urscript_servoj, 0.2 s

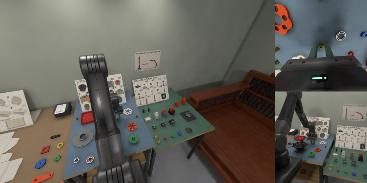R joints 0 52 92 -1 36 10, 543 -68 19, 0 -1 -100, 17 98 -1, 26. Torso joints 482. Base. Camera -85 -30 740, 76 -27 -58, -33 -94 0
servoj([0.0026, 0.9145, 1.6022, -0.0113, 0.6218, 0.1808])
rq_move(196)
set_torso([0.482])
set_base([0.000, 0.000, 0.0000])

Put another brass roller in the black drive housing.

servoj([0.0038, 0.9139, 1.6031, -0.0114, 0.6225, 0.1795])
rq_move(255)
